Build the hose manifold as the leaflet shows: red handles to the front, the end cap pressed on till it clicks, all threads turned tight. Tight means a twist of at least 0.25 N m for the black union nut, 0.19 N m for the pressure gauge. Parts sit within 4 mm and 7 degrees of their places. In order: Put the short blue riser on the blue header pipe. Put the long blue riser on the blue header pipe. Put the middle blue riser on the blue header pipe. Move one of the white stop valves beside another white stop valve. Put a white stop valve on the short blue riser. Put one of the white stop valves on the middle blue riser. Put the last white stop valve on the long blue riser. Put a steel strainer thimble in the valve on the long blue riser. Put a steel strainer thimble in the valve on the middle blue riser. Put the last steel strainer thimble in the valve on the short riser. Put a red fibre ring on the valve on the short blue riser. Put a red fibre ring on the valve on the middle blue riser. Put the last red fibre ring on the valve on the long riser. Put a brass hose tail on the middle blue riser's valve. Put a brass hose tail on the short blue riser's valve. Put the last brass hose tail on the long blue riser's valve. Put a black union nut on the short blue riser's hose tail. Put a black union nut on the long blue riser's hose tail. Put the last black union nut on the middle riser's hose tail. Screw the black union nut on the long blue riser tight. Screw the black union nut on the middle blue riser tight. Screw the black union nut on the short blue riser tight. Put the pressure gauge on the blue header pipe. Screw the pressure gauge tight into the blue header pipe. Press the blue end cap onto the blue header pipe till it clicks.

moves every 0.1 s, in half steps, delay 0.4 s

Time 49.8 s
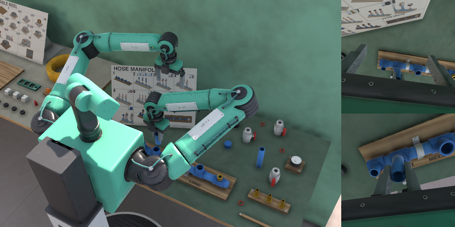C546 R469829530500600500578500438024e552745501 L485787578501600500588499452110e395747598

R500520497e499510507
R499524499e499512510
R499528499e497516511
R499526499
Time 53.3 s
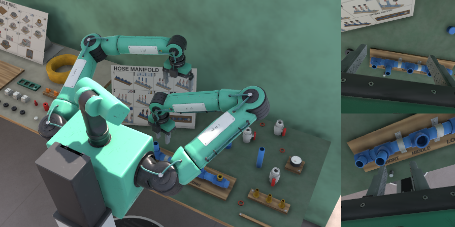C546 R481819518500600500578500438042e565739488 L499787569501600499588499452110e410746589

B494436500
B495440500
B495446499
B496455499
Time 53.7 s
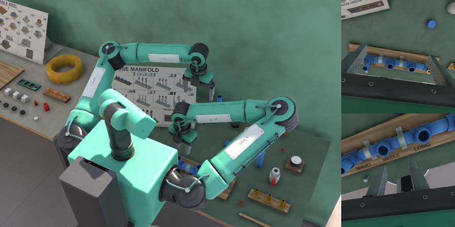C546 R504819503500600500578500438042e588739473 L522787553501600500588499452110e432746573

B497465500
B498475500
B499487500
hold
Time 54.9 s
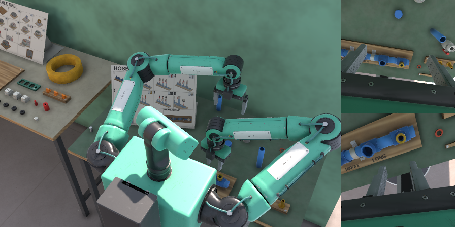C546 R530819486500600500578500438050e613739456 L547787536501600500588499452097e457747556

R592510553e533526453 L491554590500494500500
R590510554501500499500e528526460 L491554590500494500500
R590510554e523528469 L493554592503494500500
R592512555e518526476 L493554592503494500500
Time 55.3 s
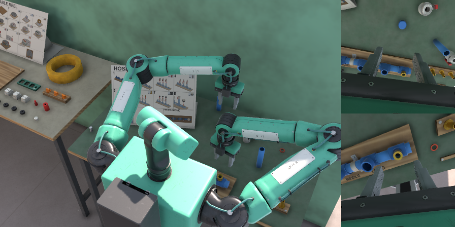C546 R544821495499600499578500438056e621745447 L546796552500600500590500456056e454753559

R586510553e514520483 L493554592500494500500
R580508550 L491554593500494500500
R568506540 L491556593501494499500
R549506530501500499500 L493556589501494499500
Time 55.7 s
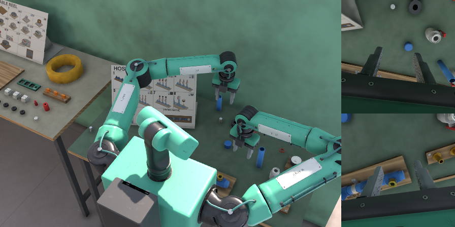C546 R564824507499600499578500438056e626751440 L545808572500600500592500460056e453760562

R528502517 L494556585501494499500
L494554576501494499500
L494550557503494500500
L496544538
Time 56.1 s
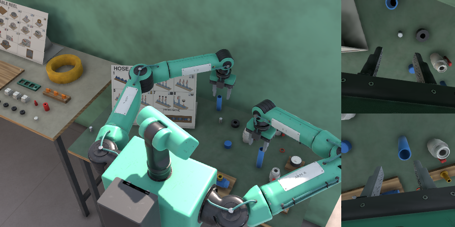C546 R579826516499600499578500438056e627754438 L544821593500600499593500464056e456768562

L497526517
hold
hold
hold
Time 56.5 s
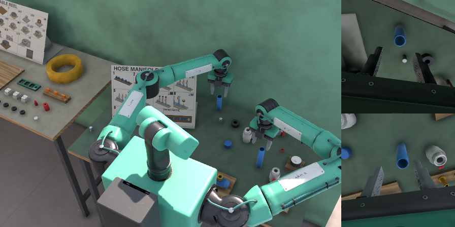C546 R581826516499600500578500438056e628755438 L543832606499600500595500468056e462775561

L499498499
hold
R501506496
R507520490
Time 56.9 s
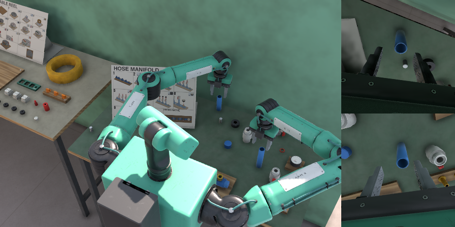C546 R581826516500600500578500438056e628754438 L543833607500600500595500468056e462775561

R509532489
R506538492
R501536496
R499530499e499508510
R497518500
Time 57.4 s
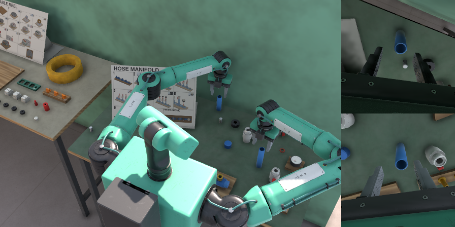C546 R582829515500600500578500438056e629757437 L543833607500600500595500468056e462776560

R497506500
hold
hold
R499496499500500500460
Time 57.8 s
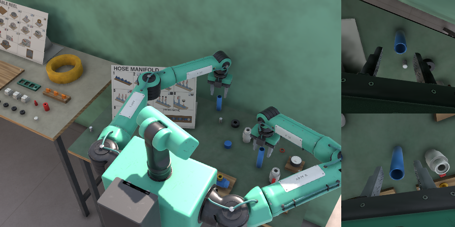C546 R583837515499600500578500438056e629759437 L543833607500600500595500468056e462776560

R499496499500500500460
R499498499501500499460
R497498497501500499468
R497498497500500500500
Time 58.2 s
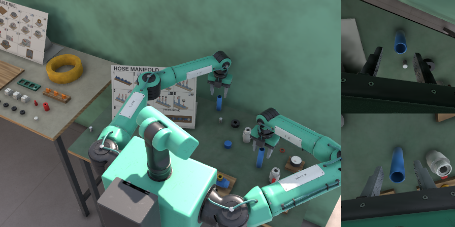C546 R583837515500600500578500438056e629759437 L543833607500600500595500468056e462776560

hold
hold
R497498500
hold
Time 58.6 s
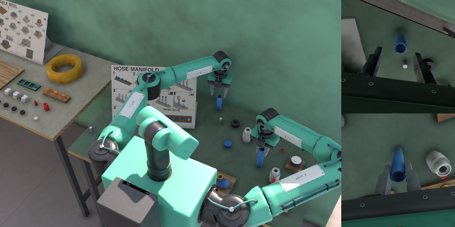C546 R583837515500600500578500438024e629759437 L543833607500600500595500468056e462776560

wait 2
R480478497
R458456494
R431450490
R410456488
R395462488e470468552
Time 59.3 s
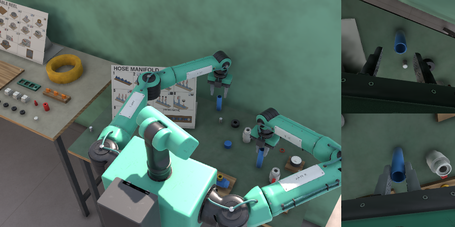C546 R582837515500600500578500438024e629758438 L543833607500600500595500468056e462776560

R394466487e464464555
R394466487
R395466486
R395466486
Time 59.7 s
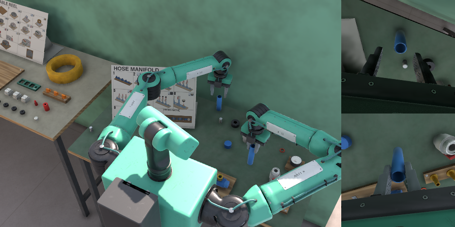C546 R566827513500600500578500438024e624752445 L543833607500600500595500468056e462775560

R395468486e445468561
R400470487e443468556
R404470488e443472554
R419476490e450480544
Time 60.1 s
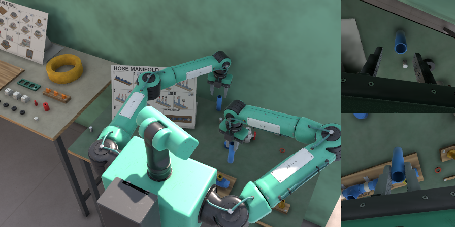C546 R544820510500600500578500438024e614744458 L543833607500600500595500468056e462776560

R441482491e460486531
R467488493e480494517
Re494500506
hold
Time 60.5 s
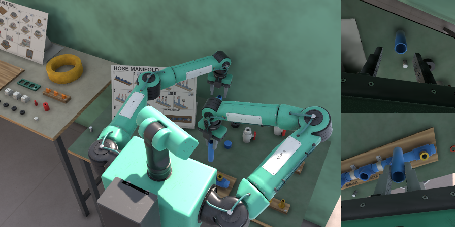C546 R523814508501600500578500438024e602737469 L543833607500600500595500468056e462776560

hold
R499498499
hold
R499502490
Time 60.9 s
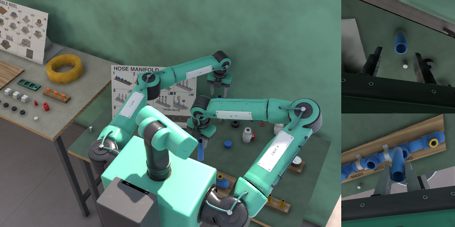C546 R517812507500600500578500438024e599736471 L543833607500600500595500468056e462776560

R496508476
R494514469
R494518472
R496520482
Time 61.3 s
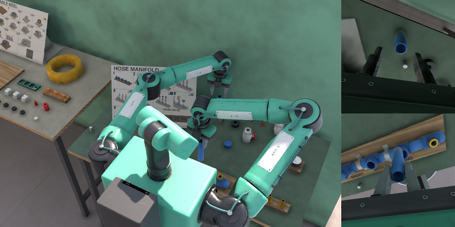C546 R517812507500600500578500438024e599736471 L543833607500600500595500468056e462776560

R499520490499500501500
R500520497
R499522499
R497524497
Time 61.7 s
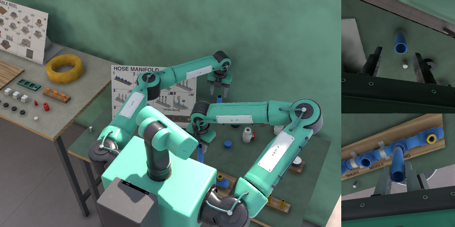C546 R516815501500600501578500438024e599737471 L543833607500600500595500468056e462776560

R500526497
R500520497e500510506
Re497500503
hold
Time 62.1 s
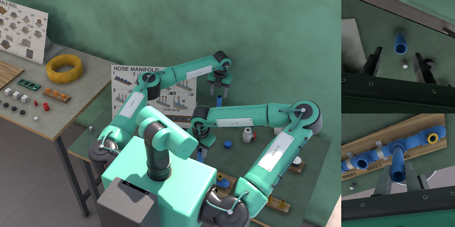C546 R516820501500600500578500438024e600740473 L543833607500600500595500468056e462776560

hold
hold
R500502497500500500518 L506522503
L511544506
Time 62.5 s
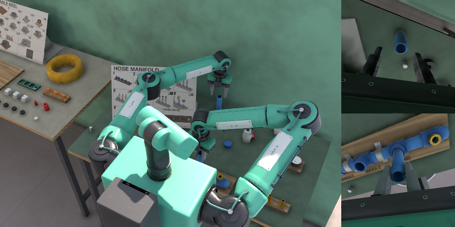C546 R516823501500600500578500438024e599740474 L543833607500600500595500468056e462775560

L508550503
R499494499 L503538500
R497474497 L497522497
R499452499
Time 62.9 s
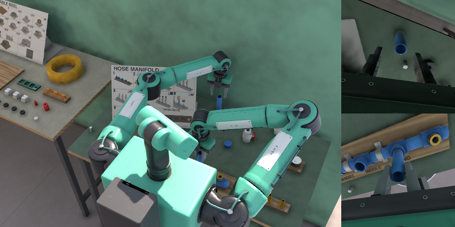C546 R516824501500600500578500438041e599740474 L544837608500600500595500468056e465778559

R499440499
R499444499
R500466500
hold
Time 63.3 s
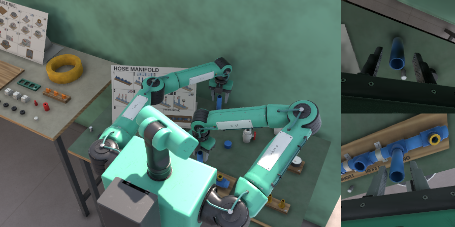C546 R516820501500600500578500438042e600738472 L545844608500600500595500468056e466781559

R499498499
L500498497500500500460
L500498497500500500460
L497498497500500500460
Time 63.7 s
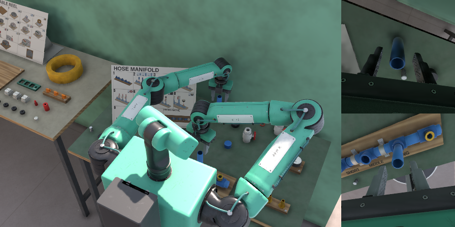C546 R516811501500600500578501438042e600735470 L545844608500600500595500468056e466781559

L497498497500500500470
hold
hold
hold
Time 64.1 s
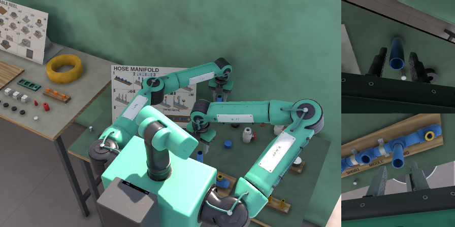C546 R516811501500600500578500438042e600735470 L545844608500600500595500468024e466781559

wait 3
R500498497 L499496496
hold
L497496497
hold
hold
R530504496500506500518 L487478482
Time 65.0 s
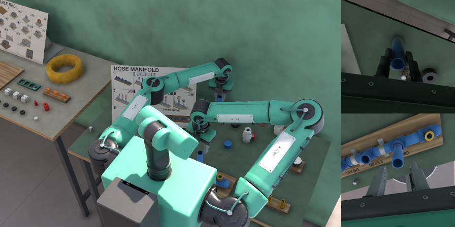C546 R516811501500600500578500438042e600735470 L545844608500600500595500468024e466781559

R562510495500512500500e547512456 L475462460
R588514492500516500500e561518437 L461456435
R599516492501518499500e568526427 L449464418
R605518492501518499500e568532421 L442470411
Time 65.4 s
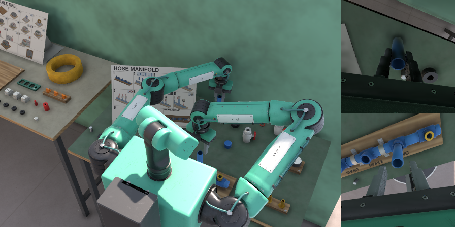C546 R518812501500600500577500436043e602736468 L544843607499600500595501468024e463780560

R608520492500518500500e564536417 L441476406
R608520492500520500500e555534417 L441478406e429480505
R608518492499520499500e547534420 L442478408
R608516492500520497500e540534421 L442476408
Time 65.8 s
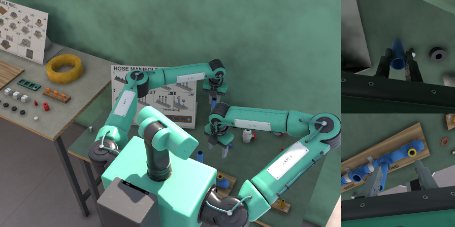C546 R539815499500600501568501427060e616740452 L534835591500600501595500468024e444774565

R609518493500520497500e534536424 L439478408
R605522495501518499500e527532428 L439478408
R603528493501518499500 L441476406
R593538495499518499500 L442478408
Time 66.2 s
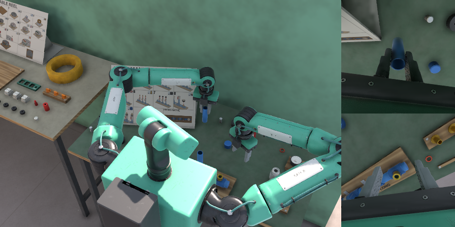C546 R563820498499600500557500418060e627748433 L522830571500600501595500468024e429770567

R579548495499518499500 L442478408
R555554496500516497500 L439478408e460482494
R528550497501512499500 L439478408
R508530500 L444478412
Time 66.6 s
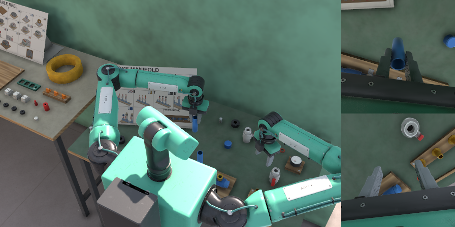C546 R585826496499600500545500411060e632756418 L509826552500600501595500468024e418767566

L447480418
R497498500 L455484432
L463488446e489490497
L479492470499498499500e490488496
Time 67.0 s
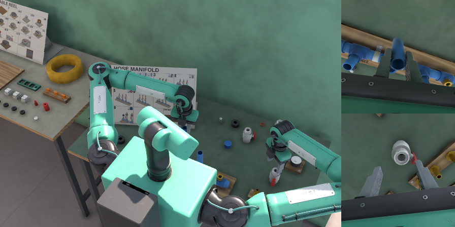C546 R593837496499600500537500407060e634761415 L497822532500600501595500468024e411764565

L492496489e497496497
L497498497500500500500
R499498499
hold
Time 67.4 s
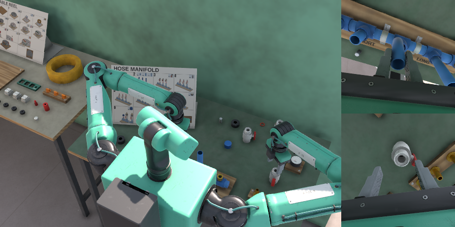C546 R593837496500600500537500407060e634761415 L490819521500600500595500468024e408761564

hold
hold
R497496500
hold
hold
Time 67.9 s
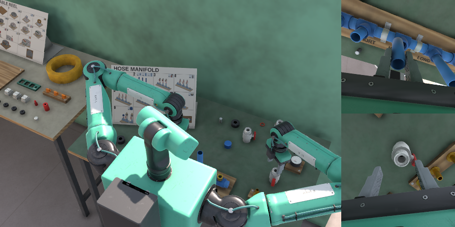C546 R593837496500600500537500407060e634761415 L490819521500600500595500468024e408761564

hold
L504504484
L509510472
L509516469
L506520475
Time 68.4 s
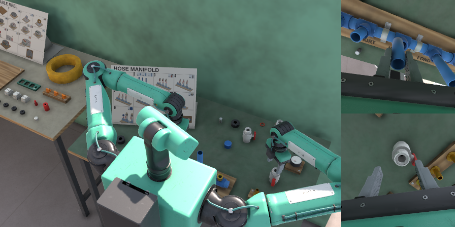C546 R593837496500600500537500407060e634761415 L490819521500600500595500468024e408761564

L501520487
L499518496
L497520497
L497524497
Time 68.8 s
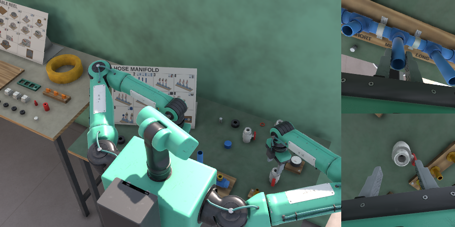C546 R593837496500600500537500407060e634761415 L492823515500600500595500468024e414762565

L499526499
L499524499
L499514499
hold
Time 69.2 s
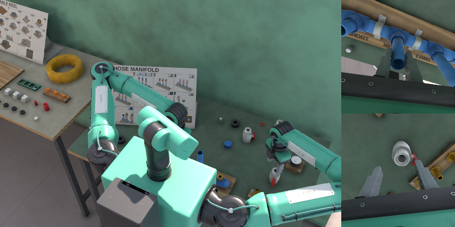C546 R593837496500600500537500407060e634761415 L492828515500600501595500468024e415765566

hold
R509516492 L497500497500500500518
R516534487e503512492
R513540490e501508499 L500500497
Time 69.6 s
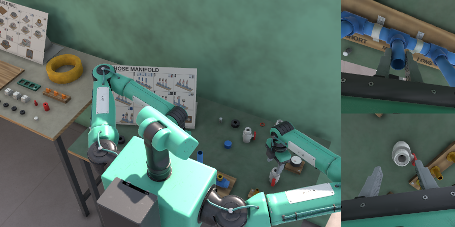C546 R593837496500600500537500407060e634761415 L492831515500600501595500468024e415767566

R504534496e500508508 L500494500
R499518499e501510507 L497474500
L497452500
L499442499e492464494
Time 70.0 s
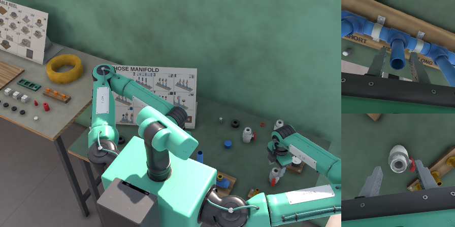C546 R595843495500600500537500407060e634763414 L492831515500600501595501468042e416768566

L499444499e493466493
L499464499e496478496
hold
hold
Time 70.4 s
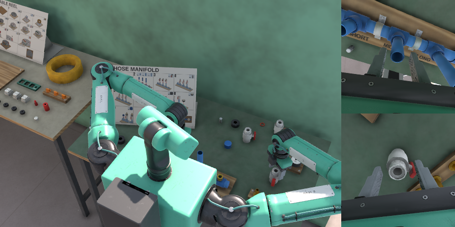C546 R595845495500600500537500407060e634764414 L492823515500600500595500468042e414762565

R499500499500500500460
R499498499500500500460 L499498499
R499498499500500500460
R499498499500500500471
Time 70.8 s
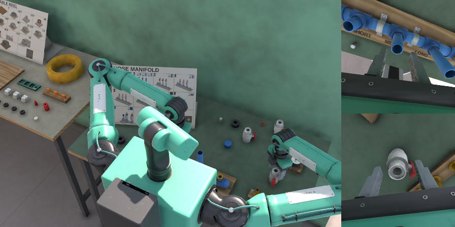C546 R595845495500600500537500407060e634764414 L492819515500600500595500468042e414759564

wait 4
L497500500
hold
hold
hold
L523504511500490500518
L551508526500480500500
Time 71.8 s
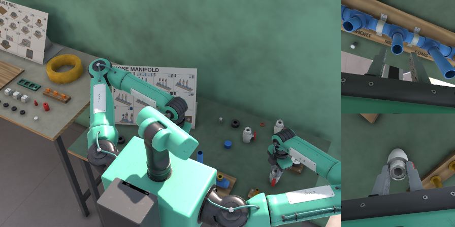C546 R596845494500600500537500407029e634764414 L492819515500600500595500468042e414759564

L572512536500474500500
L583514541501470499500
L588514543501466499500
L589514544501466499500e565504500
L589514547501466499500e569504496
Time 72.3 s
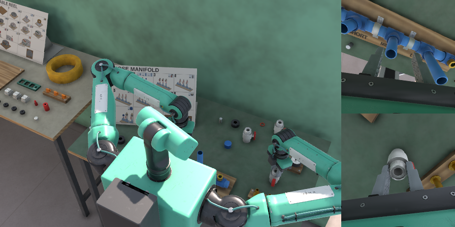C546 R595845494500600500537500407029e634764414 L499820519499600500597501478060e421761565

R496494499 L589514547501466499500e572506493
R484474501500502500500 L589516544501466499500
R469452503500504500500 L589514544501466499500
R445438504500504500500 L590514546501464499500
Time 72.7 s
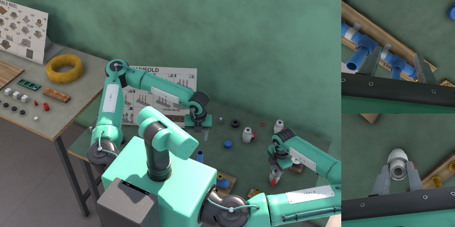C546 R596845495500600500537500407029e634764414 L519823529499600500600501502060e436762565

R422436507500506500500e489462540 L589514547501464499500
R415440508499506499500e483456554 L588516546501466499500
R411442510500506500500e479456558 L586516544503466497500
R408442507500506500500 L585518543503468497500
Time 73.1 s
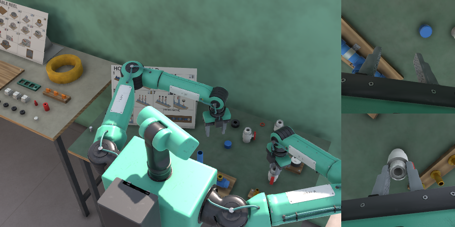C546 R591839495499600500535501406029e634761416 L539827539499600500596501528060e452764563

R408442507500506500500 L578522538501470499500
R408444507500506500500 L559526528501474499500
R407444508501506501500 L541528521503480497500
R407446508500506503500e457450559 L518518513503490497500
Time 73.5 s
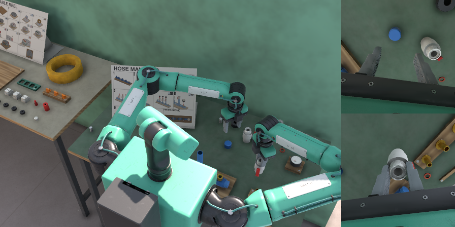C546 R573826497500600500531500405029e629751428 L558830549499600500586501552060e469768557

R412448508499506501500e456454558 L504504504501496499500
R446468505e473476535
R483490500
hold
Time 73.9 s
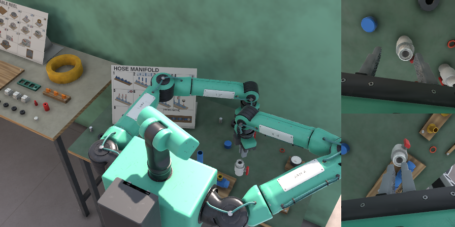C546 R554814499500600501526501404000e621740441 L570837555499600500575501566060e478772552

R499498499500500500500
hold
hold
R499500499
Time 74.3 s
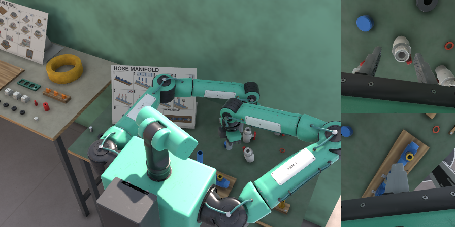C546 R545809500500600500524500403000e618737445 L571837555499600500575500566060e478772552

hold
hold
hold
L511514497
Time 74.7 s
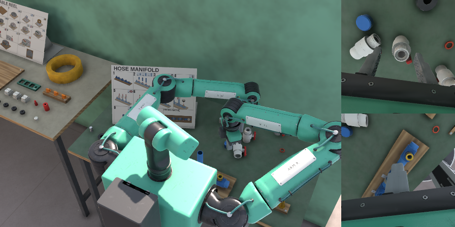C546 R544809500500600500524500403000e617737446 L571837555499600500575500566060e478772552

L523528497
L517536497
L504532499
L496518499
